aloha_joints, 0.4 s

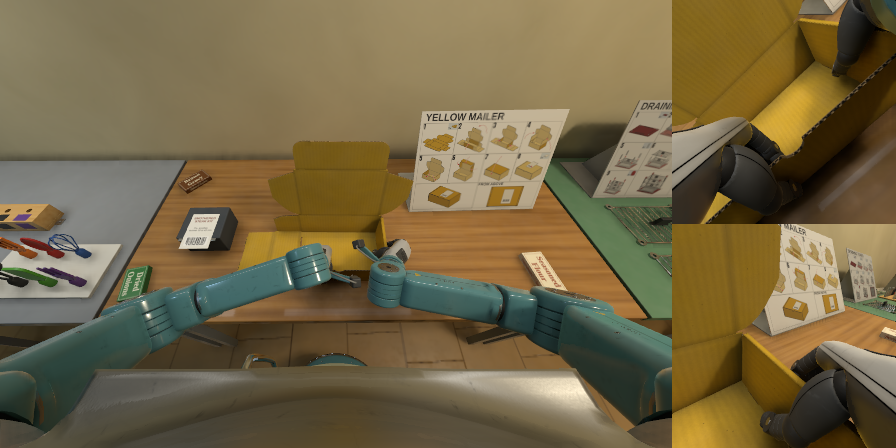R joints 38 29 -81 110 -12 -99 148, 435 -133 25, 49 25 -84, 48 -88 2, 14, tips 18 27 123, 21 60 123, 4 53 127. L joints 35 19 -71 111 10 -93 72, 359 29 21, -18 -2 -98, -98 1 18, 0, tips 16 -37 124, 21 -48 123, 5 -49 122. Torso joints 347. Base. Head 0 55. Camera 125 0 593, 58 0 -82, 0 -100 0
[0.618, 0.332, -1.233, 1.943, 0.169, -1.630, 1.264, 0.00, 0.016, -0.037, 0.124, 0.021, -0.048, 0.123, 0.005, -0.049, 0.122, 0.656, 0.508, -1.409, 1.918, -0.203, -1.719, 2.580, 0.15, 0.018, 0.027, 0.123, 0.021, 0.060, 0.123, 0.004, 0.053, 0.127, 0.347, 0.000, 0.000, 0.000, -0.001, 0.956]

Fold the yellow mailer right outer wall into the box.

[0.613, 0.338, -1.238, 1.927, 0.170, -1.625, 1.260, 0.00, 0.019, -0.067, 0.110, 0.019, -0.033, 0.115, 0.005, -0.043, 0.119, 0.637, 0.571, -1.391, 1.966, -0.203, -1.643, 2.616, 0.00, 0.018, 0.056, 0.113, 0.021, 0.046, 0.118, 0.005, 0.040, 0.120, 0.347, 0.000, 0.000, 0.000, -0.002, 0.956]
